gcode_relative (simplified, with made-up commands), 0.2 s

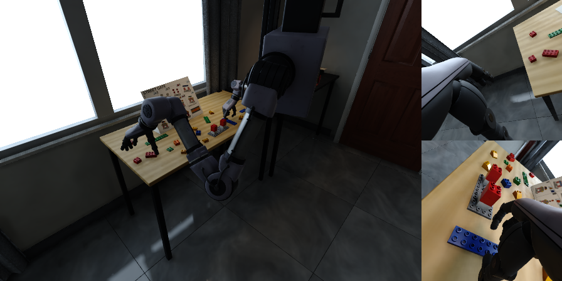R 426 -488 29, 0 0 -100, 48 87 0, 27, tips 15 17 108, 24 75 110, 5 44 75, -11 40 66, -27 38 60. L 460 340 288, 0 0 -100, -100 0 0, 96, tips 15 12 123, 26 -105 124, 5 -106 125, -16 -106 122, -40 -102 103. Base. Camera -90 862 789, 37 -75 -55, -90 -44 -1

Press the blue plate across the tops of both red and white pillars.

T1 G91 G1 X0.0 Y0.0 Z-9.0
